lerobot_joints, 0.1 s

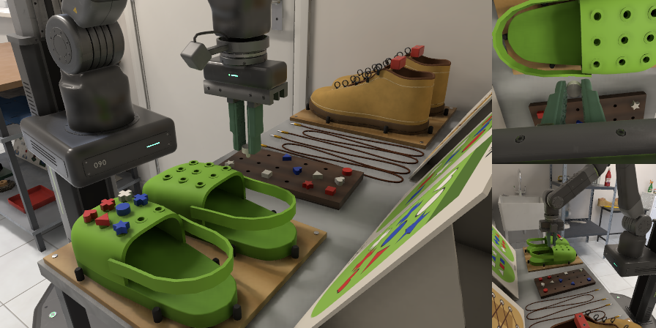R joints -9 35 92 0 53 -92, 529 12 126, 0 0 -100, -98 -19 0, 16. Torso joints 418. Camera 926 -365 365, -65 61 -45, 70 72 -4
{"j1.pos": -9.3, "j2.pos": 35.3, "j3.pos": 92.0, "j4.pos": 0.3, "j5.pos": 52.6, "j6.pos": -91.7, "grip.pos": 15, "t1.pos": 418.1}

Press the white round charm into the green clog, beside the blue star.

{"j1.pos": -3.0, "j2.pos": 34.9, "j3.pos": 91.7, "j4.pos": -0.3, "j5.pos": 53.3, "j6.pos": -97.1, "grip.pos": 0, "t1.pos": 418.1}
